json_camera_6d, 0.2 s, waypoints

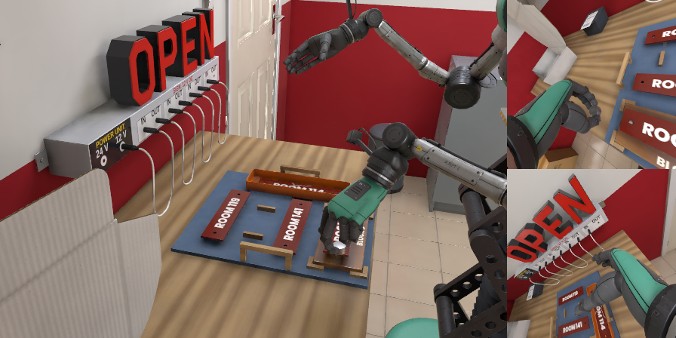R 137 -290 1274, -51 69 -51, -72 -2 69, 96, tips 15 -12 123, 21 106 124, 4 106 125, -13 107 122, -28 104 102. L 163 141 905, -3 89 46, 86 -22 47, 18, tips 16 -30 124, 24 -62 125, 6 -63 125, -10 -40 59, -21 -39 53. Base. Camera 633, 2 -89 -45
{"right": {"position": [0.137, -0.290, 1.274], "rotation": [-0.465, -0.724, -0.510, -0.721, -0.025, 0.692], "gripper": 0.096, "thumb": [0.015, -0.012, 0.123], "index": [0.021, 0.106, 0.124], "middle": [0.004, 0.106, 0.125], "ring": [-0.013, 0.107, 0.122], "little": [-0.028, 0.104, 0.102]}, "left": {"position": [0.163, 0.141, 0.905], "rotation": [-0.516, -0.401, 0.756, 0.856, -0.216, 0.470], "gripper": 0.018, "thumb": [0.016, -0.030, 0.124], "index": [0.024, -0.062, 0.125], "middle": [0.006, -0.063, 0.125], "ring": [-0.010, -0.040, 0.059], "little": [-0.021, -0.039, 0.053]}, "base": [0.000, 0.000, 0.000]}

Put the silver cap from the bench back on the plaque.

{"right": {"position": [0.137, -0.289, 1.275], "rotation": [-0.465, -0.724, -0.510, -0.720, -0.025, 0.693], "gripper": 0.096, "thumb": [0.015, -0.012, 0.123], "index": [0.021, 0.106, 0.124], "middle": [0.004, 0.106, 0.125], "ring": [-0.013, 0.107, 0.122], "little": [-0.028, 0.104, 0.102]}, "left": {"position": [0.181, 0.109, 0.943], "rotation": [-0.651, -0.352, 0.672, 0.759, -0.281, 0.588], "gripper": 0.003, "thumb": [0.017, -0.043, 0.120], "index": [0.023, -0.057, 0.123], "middle": [0.006, -0.055, 0.122], "ring": [-0.011, -0.042, 0.057], "little": [-0.021, -0.040, 0.052]}, "base": [0.001, 0.000, 0.000]}
